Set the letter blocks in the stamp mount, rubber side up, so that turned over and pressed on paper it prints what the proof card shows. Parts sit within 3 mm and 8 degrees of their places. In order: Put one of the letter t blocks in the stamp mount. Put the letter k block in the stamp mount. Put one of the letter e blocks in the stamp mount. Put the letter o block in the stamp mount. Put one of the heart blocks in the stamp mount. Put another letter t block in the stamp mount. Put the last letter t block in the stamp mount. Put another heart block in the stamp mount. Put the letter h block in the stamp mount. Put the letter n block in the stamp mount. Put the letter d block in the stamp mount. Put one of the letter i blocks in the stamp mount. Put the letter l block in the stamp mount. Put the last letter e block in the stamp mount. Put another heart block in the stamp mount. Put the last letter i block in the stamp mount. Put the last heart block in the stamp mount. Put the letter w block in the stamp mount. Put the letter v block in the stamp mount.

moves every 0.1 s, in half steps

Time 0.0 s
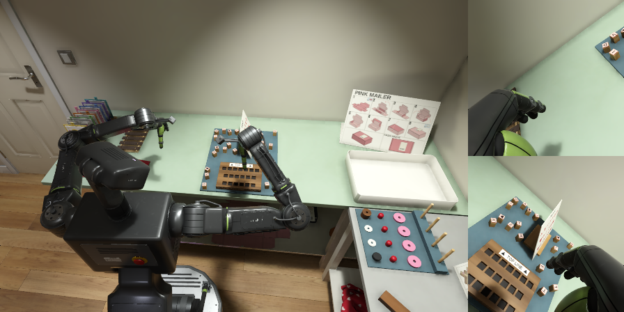C545 R503699450499600499503501600096t515488623i521606624m504606625r487607622l472604602e541694377 L411710495500600500498500400096t515512623i521394624m504394625r487393622l472396602e337679452

R497498497 L497498497
Lm500502500
Li498500500m500519499r500511501l500502501
L499498499i496500500m500544485r500542494l502524507
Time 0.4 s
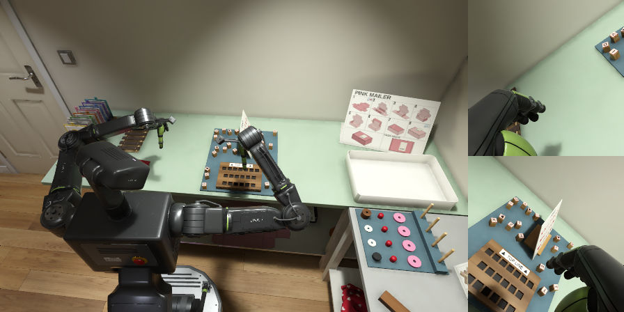C545 R503700450499600499503501600096t515488623i521606624m504606625r487607622l472604602e541695377 L411711495500600499498499400096t515512623i520394624m504405625r487400622l472397603e337679452

Li495500500m502556462r502564467l506554496
Lm502542456r503552448l507562468
R499496499 Li498500500m502518468r502525456l504538454
Lm501504486l502512462
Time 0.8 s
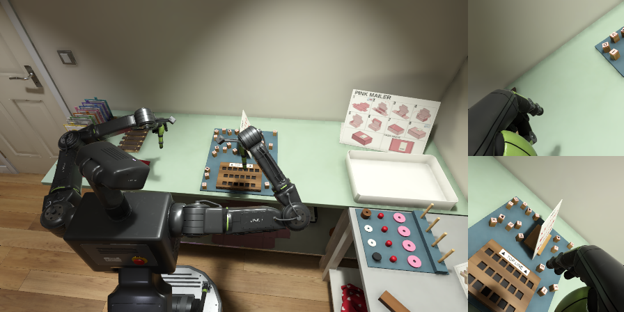C545 R503699450499600499503501600096t515488623i521606624m504606625r487607622l472604602e541695377 L411711495500600500498499400071t515512623i516396624m506456580r490461572l478462570e337679452

Lm500501494r500500495l500500484
Lm500500496r500499495l501500495
L497488497m500500497
L497472497
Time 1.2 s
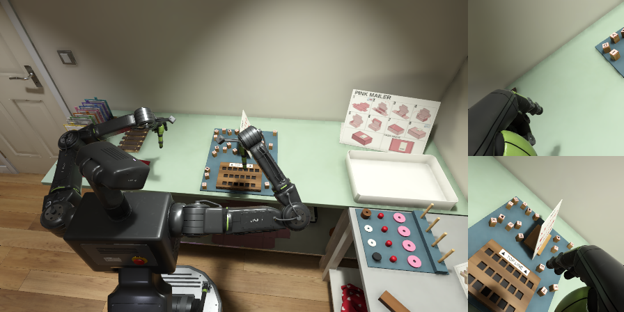C545 R503699450499600499503501600096t515488623i521606624m504606625r487607622l472604602e541694377 L411710495500600499498499400072t515512623i516395624m506456575r490460567l479461561e337679452

L499464499501500499500l500500499
L499468499
L497478497
L497490497
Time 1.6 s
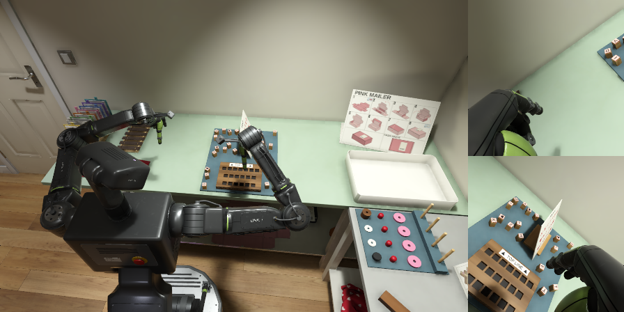C545 R503699450499600499503501600096t515488623i521606624m504606625r487607622l472604602e541694377 L411704495500600500498500400072t515512623i516395624m506456575r490460566l479461560e338675451

hold
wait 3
L497496497
L496496496
hold
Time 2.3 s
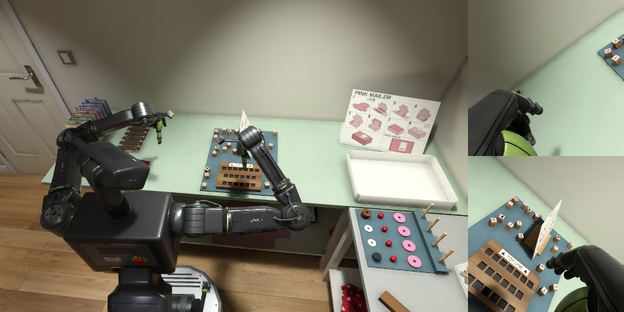C545 R503699450499600499503501600096t515488623i521606624m504606625r487607622l472604602e541694377 L410703495500600500498500400072t515512623i516395624m506456575r490460566l479461560e337675451

hold
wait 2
L500500497499500499500
L501502493496502496500
L504506487491502492500
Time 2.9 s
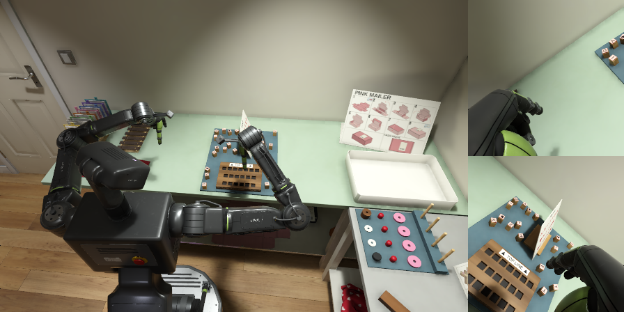C545 R503699450499600499503501600096t515488623i521606624m504606625r487607622l472604602e541694377 L411704494502600498497498400072t515512623i516395624m506456575r490460566l479461560e337676451

L507510484490502487500e490504499
L510512481486502483500e486504497
L511512477483504480500e486504497
L512512473480504478500e483512497
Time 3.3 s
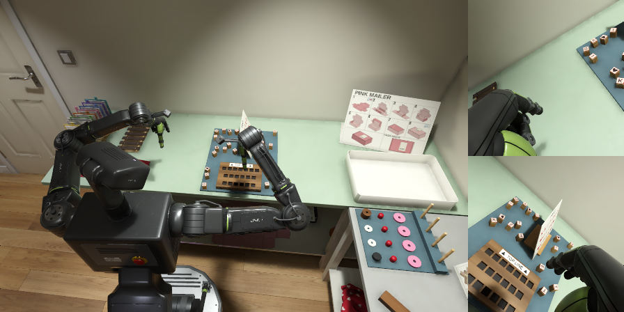C545 R503700450499600499503501600096t515488623i521606624m504606625r487607622l472604602e541694377 L414707489515598486494487401072t515512623i516395624m506456575r490460566l479461560e334677451

L515510467476502473500e480516497
L518506464471502469500e479514496
L519502460468502467500e473512493
L519496457466500464500e473516493
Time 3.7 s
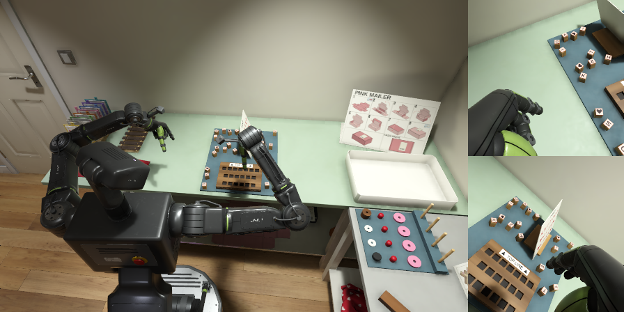C545 R503700450499600499503501600096t515488623i521606624m504606625r487607622l472604602e541694377 L420708481537586465487467406072t515512623i516395624m506456575r490460566l479461560e329680450

L519486454463496458500e473518493
L519476454460494455500e467522491
L516466457455492454500e469520489
L514456460451490453500e467520488
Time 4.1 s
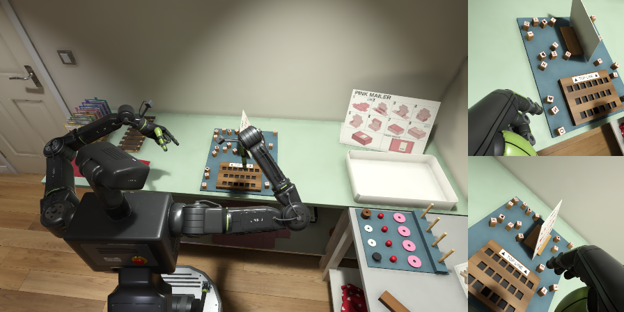C545 R503699450499600499503501600096t515488623i521606624m504606625r487607622l472604602e541694377 L425702472560559447478448417072t515512623i516395624m506456575r490460566l479461560e322684448

L508446466450488451500e464522485
L501434476447484448500e466522484
L493426487441482449500e463524481
L483420500437480447500e462524479
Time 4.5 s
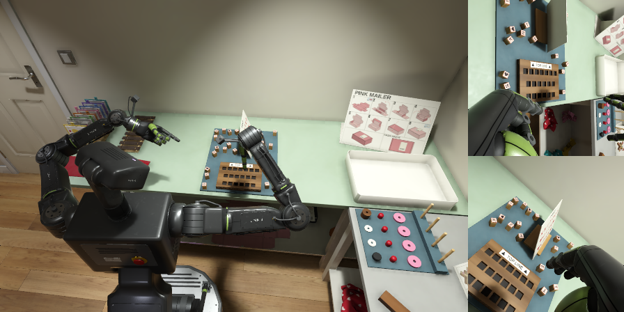C545 R503699450499600499503501600096t515488623i521606624m504606625r487607622l472604602e541695377 L426684466582501442461427443072t515512623i516395624m506456575r490460566l479461560e314689444

L472416515434476447500e461524477
L459418530431474447500e457522472
L447422546430472449500e463522472
L437432562424470449500e460520469
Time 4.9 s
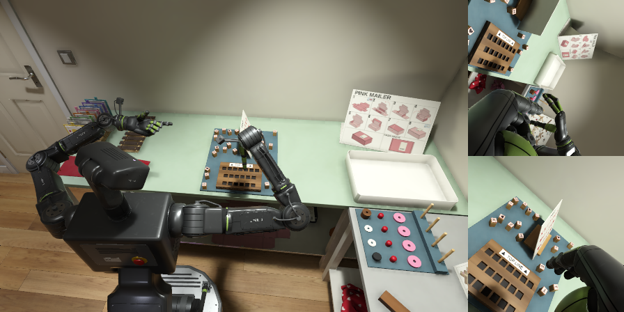C545 R503699450499600499503501600096t515488623i521606624m504606625r487607622l472604602e541695377 L417665476580445475440425473072t515512623i516395624m506456575r490460566l479461560e305693438

L433440575416470449500e466510472
L438452587400468451500e474504478
L453464588390472452500e487494490
Re500500500 L474482578390478452500e503484503
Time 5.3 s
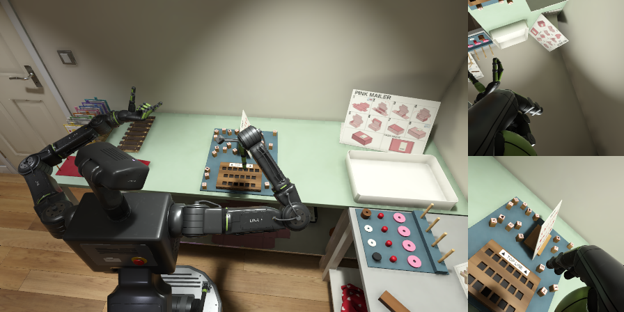C545 R503699450499600499503501600096t515488623i521606624m504606625r487607622l472604602e541694377 L404655498553427544417445509072t515512623i516395624m506456575r490460566l479461560e300694434

R499498499 L492498565398484456500
L502506549405488460500
L505516538407486460500e516468513
L505524530412484459500e520464514
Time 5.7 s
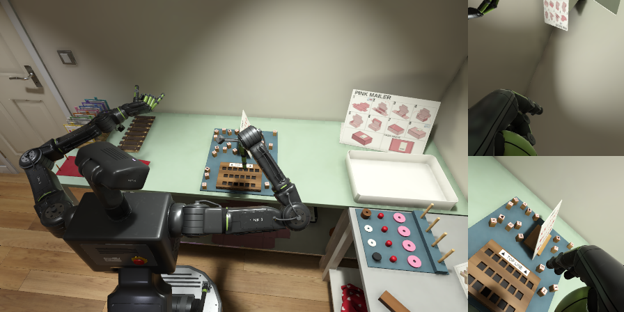C545 R503699450499600499503501600096t515488623i521606624m504606625r487607622l472604602e541694377 L404659511528466590404487525072t515512623i516395624m506456575r490460566l479461560e303687436

L502530521415482459500e517466511
L499534513417480459500e519462510
L496538504422476460500e516464507
L494540497427472460500e518464507
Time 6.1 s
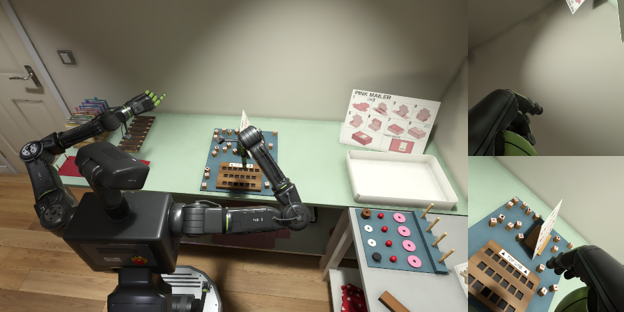C545 R503700450499600499503501600096t515488623i521606624m504606625r487607622l472604602e541694377 L403670514509519598404527504072t515512623i516395624m506456575r490460566l479461560e307680438

L490542493433470463500e516464504
L486540489437466464500e513464501
L477540486442462465500e511468500
L466540484444458465500e504472496
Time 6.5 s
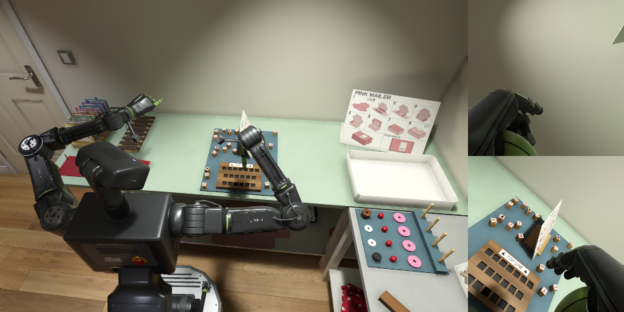C545 R503699450499600499503501600096t515488623i521606624m504606625r487607622l472604602e541694377 L399681511496561579419544462072t515512623i516395624m506456575r490460566l479461560e310673439

L450542479446454467500e498472490
L433544477447450468500e488474483
L420544473447448471500e478482479
L415540470452450475500e473490476
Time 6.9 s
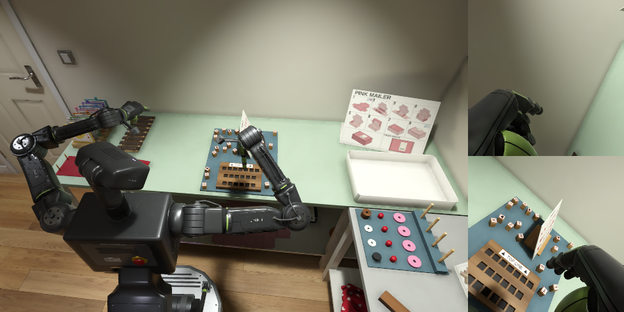C545 R503699450499600499503501600096t515488623i521606624m504606625r487607622l472604602e541694377 L384692505490588546451536420072t515512623i516394624m506456575r490460566l479461560e307668435

L420538467457456478500e471494475
L427530466463462481500e471498475
L436526466467468485500e473502476
L446522467472472489500e477500478
